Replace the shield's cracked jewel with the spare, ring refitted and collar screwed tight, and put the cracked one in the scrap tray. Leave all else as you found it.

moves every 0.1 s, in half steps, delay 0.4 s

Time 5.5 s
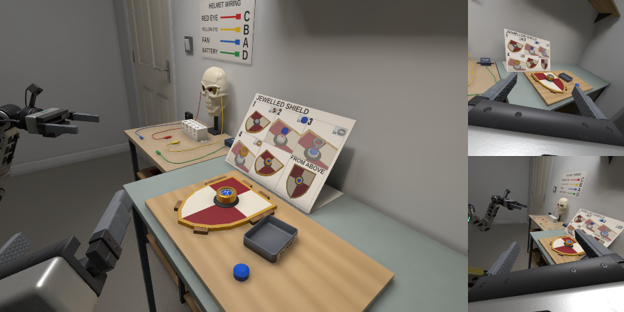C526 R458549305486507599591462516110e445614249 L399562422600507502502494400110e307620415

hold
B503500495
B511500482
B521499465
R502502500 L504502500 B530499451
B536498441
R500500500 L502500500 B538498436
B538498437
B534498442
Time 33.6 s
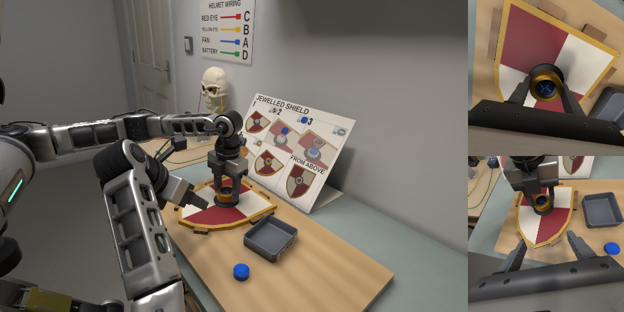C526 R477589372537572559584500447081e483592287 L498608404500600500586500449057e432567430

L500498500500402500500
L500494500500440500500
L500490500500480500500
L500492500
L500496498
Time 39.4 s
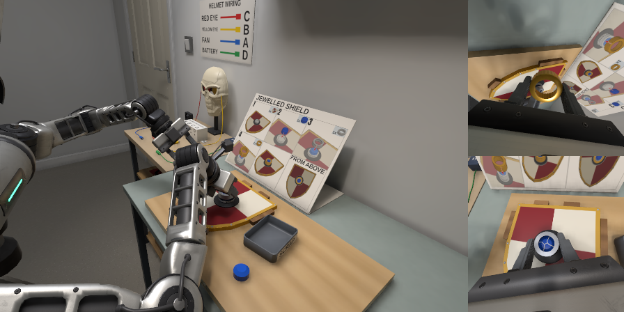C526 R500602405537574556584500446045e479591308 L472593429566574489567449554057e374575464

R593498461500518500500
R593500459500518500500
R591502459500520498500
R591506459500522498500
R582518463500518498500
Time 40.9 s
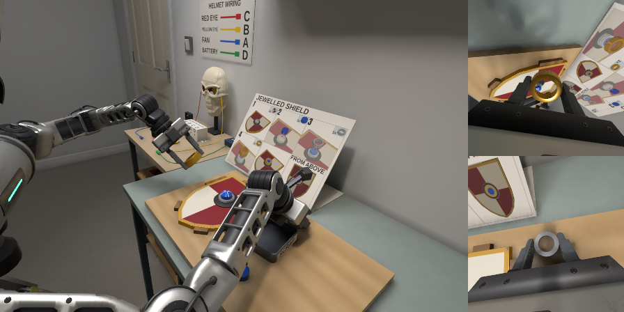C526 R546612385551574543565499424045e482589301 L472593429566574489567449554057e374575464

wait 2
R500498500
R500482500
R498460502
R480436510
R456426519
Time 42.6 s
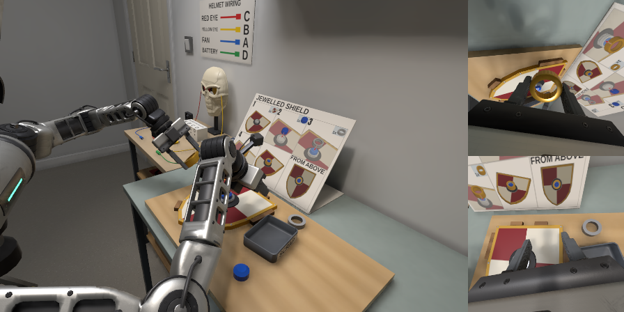C526 R512596399541573555581500441059e481588305 L472593429566574489567449554057e374575464

R492510504
hold
hold
hold
R500510500
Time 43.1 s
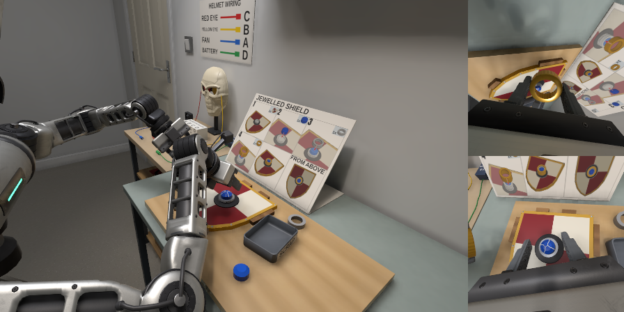C526 R499599405537572558584499446059e480590308 L472593429566574489567449554057e374575464

R500522500500500500496
R502528498
R502528498
R500522500
R500512500
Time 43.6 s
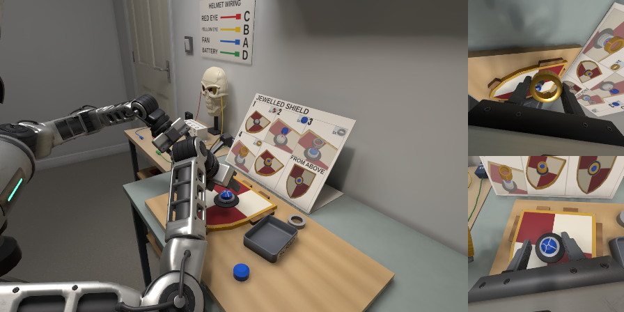C526 R499601405537572558584500446055e479591308 L472593429566574489567449554057e374575464

hold
R500502500
R500500500500500500460
R500500500500500500460
R500500500500500500460
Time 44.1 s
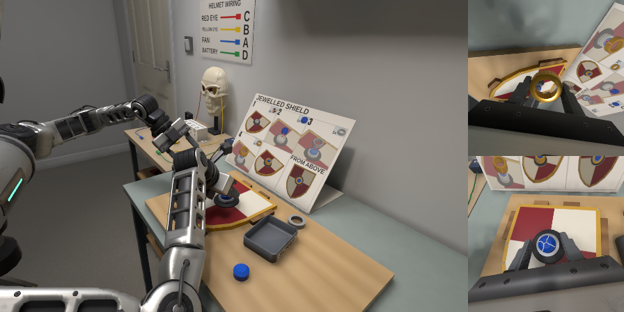C526 R499606405537572558584500446055e479594307 L472593429566574489567449554057e374575464

R500500500500500500490
R500500500500500500490
R500500500500500500490
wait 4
R500484498
R504470494
R520462472500502500500
R539464448500506500500
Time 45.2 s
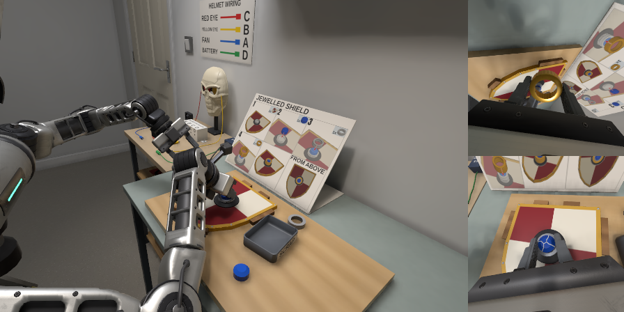C526 R499606405537572558584500446032e479594307 L472593429566574489567449554057e374575464

R549476433500516500500
R555492427500524500500
R559498423500524500500
R561500421500522500500
R555502425500524500500
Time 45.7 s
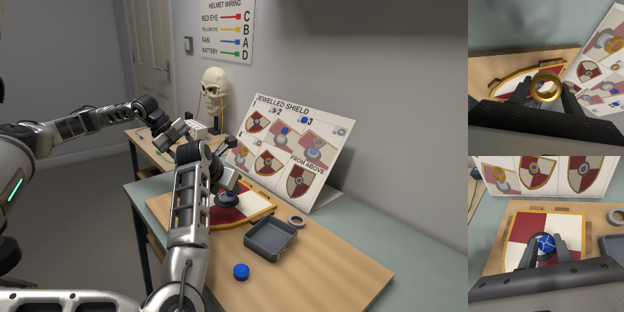C526 R505598397540572557582500443032e482590300 L472593428566574489567449554057e374575464

R549504433498526500500
R543504443498518500500
R535508454
R522512470
R510514486
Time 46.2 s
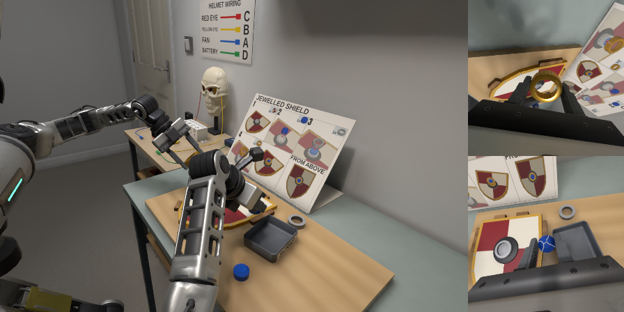C526 R520598376552572546567500426032e483590286 L472593428566574489567449554057e374575464

R502508496
hold
hold
R500516502
R500532502
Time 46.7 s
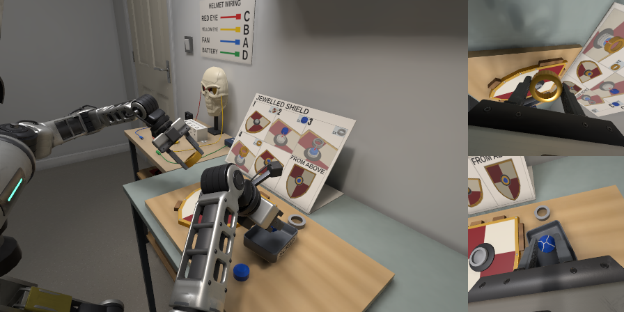C526 R527600367554572543563499422032e482591280 L472593429566574489567449554057e374575464

R498538502
R498534504
R498526502
R500516502
R500508500
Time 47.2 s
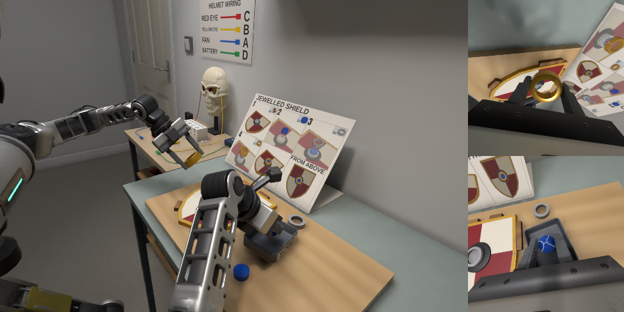C526 R527605368554573543563499422032e481594279 L472593429566574489567449554057e374575464

hold
hold
R500500500500500500510
R500500500500500500508
hold
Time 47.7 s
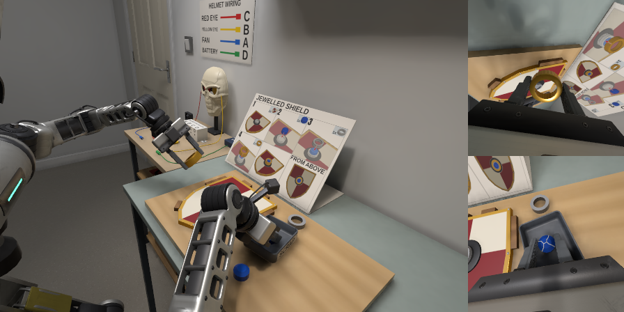C526 R526610368554572543563499422032e480596279 L472593429566574489567449554057e374575464

hold
R500490500
R500472500
R488454486500500500505
R469444460500504502500
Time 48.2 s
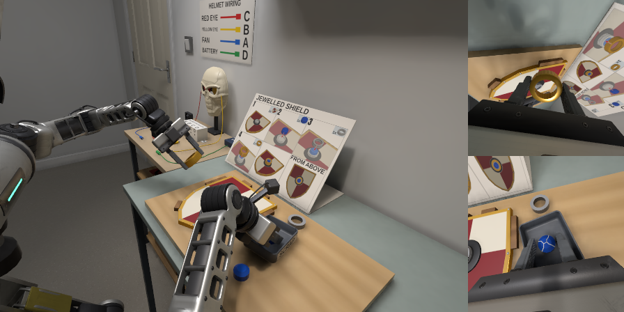C526 R526610368554572543563499422040e480596279 L472593429566574489567449554057e374575464

R451456433500506502512
R441480419498510502500
R443500419498510504504
R451512431498508504500
R465520452
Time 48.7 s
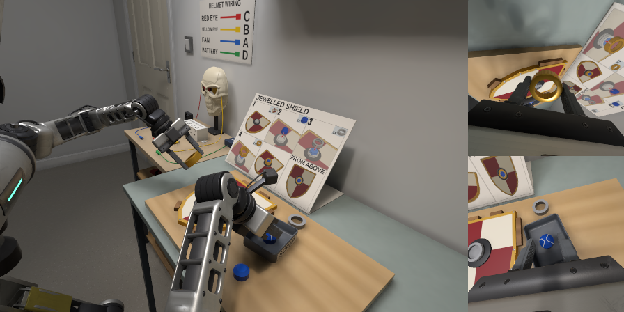C526 R522600362554573542561500421057e481592273 L472593429566574489567449554057e374575464

R480522474
R492518490
hold
hold
hold
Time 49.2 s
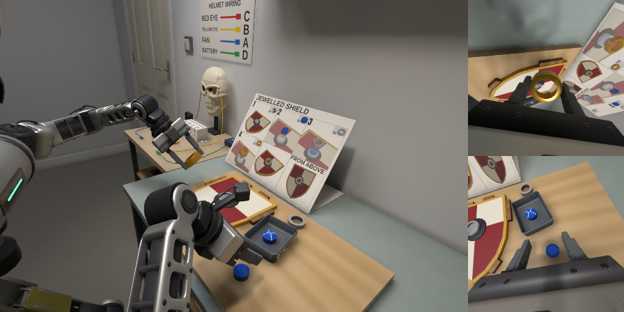C526 R509601345556574538556500417061e476593259 L472593429566574489567449554057e374575464

R500514500500500500497
R502528498500500500495
R502532498
R502530498
R502524498
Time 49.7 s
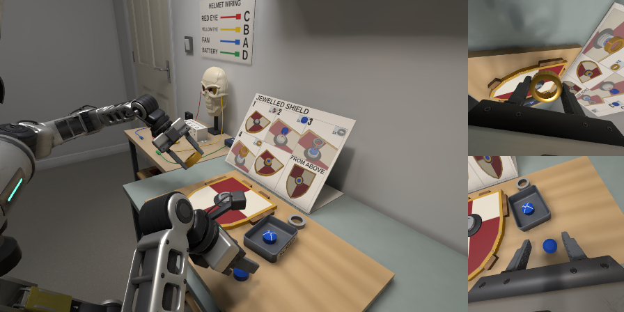C526 R508603344556574538556500417061e475594258 L472593429566574489567449554057e374575464

R502514498
R500506500
hold
hold
R500500500500500500460
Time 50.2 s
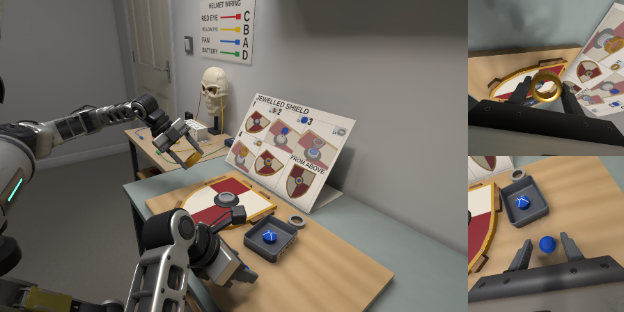C526 R509611344555574538556500417056e473597256 L472593428566574489567449554057e374575464

R500500500500500500460
R500500500500500500460
R500500500500500500490
R500500500500500500490
R500500500500500500490
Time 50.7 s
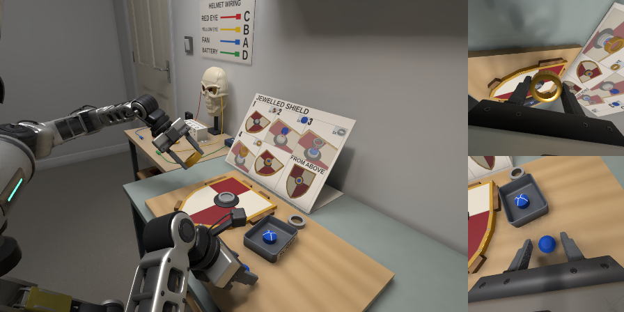C526 R509611344555574538556500417039e473597256 L472593429566574489567449554057e374575464

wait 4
R500480500
R500460504
R496444528
R491440558500498500500
R487460582500486500500
R485482596500476500500
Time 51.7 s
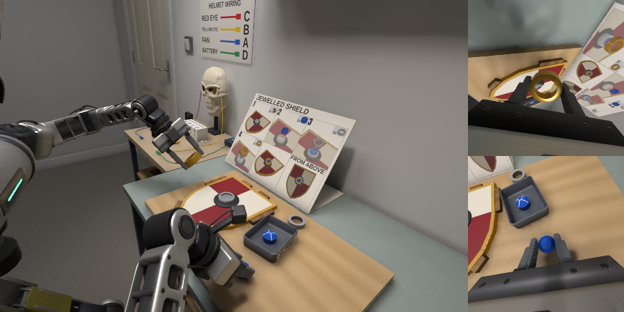C526 R509605344555574538556500417032e474595257 L472593428566574489567449554057e374575464

R483494606500474500500
R483498610500476498500
R483500610502478498500
R481500608502478500500
R481500606502474500500
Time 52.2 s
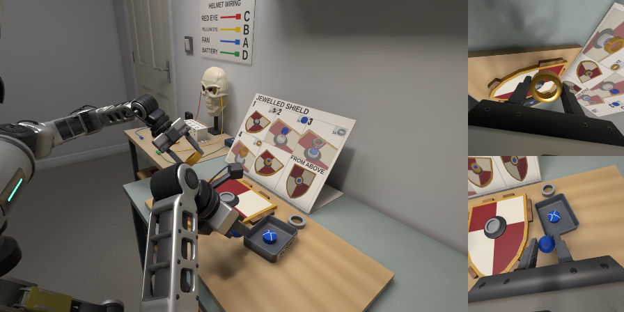C526 R505598370548575546569499428032e482592279 L472593429566574489567449554057e374575464

R483502600502472500500
R485510586500482500500
R489516568
R496522538
R500522512502500500500
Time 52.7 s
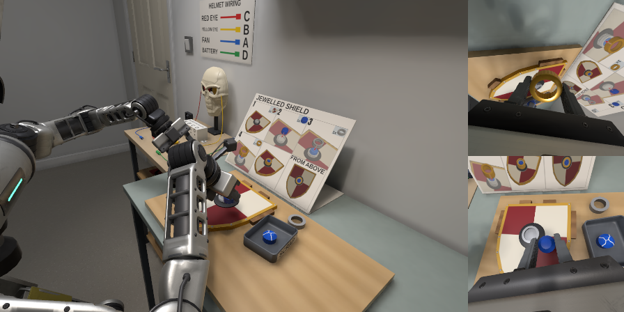C526 R500598396537575555583500444032e482590301 L472593429566574489567449554057e374575464

R500518500
R500510498
hold
hold
hold
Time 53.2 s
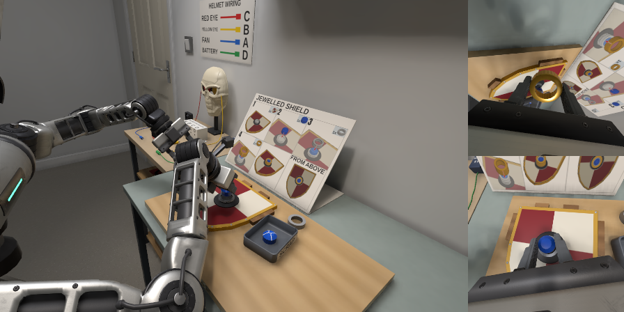C526 R499603405536574556584500447032e480591308 L472593428566574489567449554057e374575464

R500506502
R500512502
R500514502
R500512500
hold
hold
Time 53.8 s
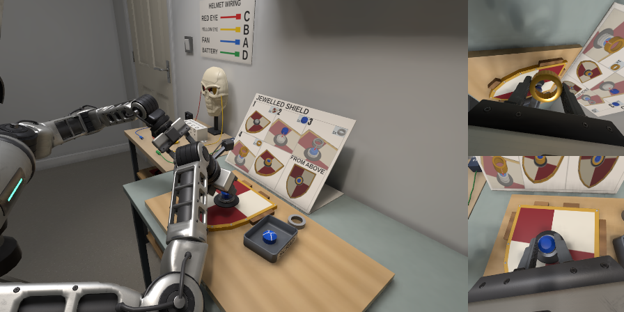C526 R499605406536574557584500446032e479592308 L472593429566574489567449554057e374575464

hold
R500502500500500500514
hold
hold
hold
R500492500
